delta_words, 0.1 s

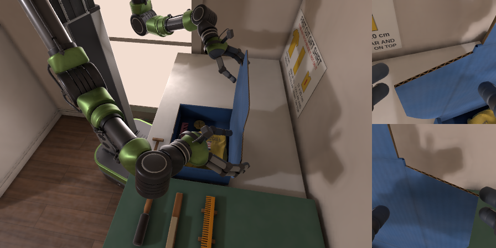R 120 473 310, 92 34 18, 19 0 -98, 94, tips 0 -56 146, 12 54 147, -12 55 147. L 186 470 653, 72 55 -43, -52 0 -86, 93, tips 0 56 145, 12 -54 147, -12 -55 147. Base. Camera 730, -1 76 65, 100 2 0

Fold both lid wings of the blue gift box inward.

R right 6 down 2 tipaway 0 close 4t500503500i500497500m500497500 L right 4 down 4 near 3 close 5t500498500i500502500m500502500 B500500500
